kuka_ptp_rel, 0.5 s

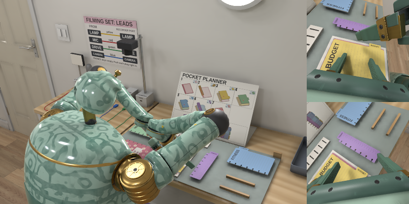R joints 118 13 -115 117 -147 111 104, 485 -93 883, 48 -33 -81, -56 -83 0, 110. L joints 123 22 -140 108 -144 -3 62, 500 2 840, 15 -70 -69, -98 -21 0, 64. Torso joints 229. Base. Camera -329 -786 1739, 60 64 -48, 71 -71 -7

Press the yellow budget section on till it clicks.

R: PTP_REL {A1 -0.03, A2 -0.01, A3 0.03, A4 -0.16, A5 0.03, A6 -0.02, A7 -0.14}
L: PTP_REL {A1 -1.22, A2 -0.07, A3 0.21, A4 -0.88, A5 -0.13, A6 0.00, A7 -0.56}
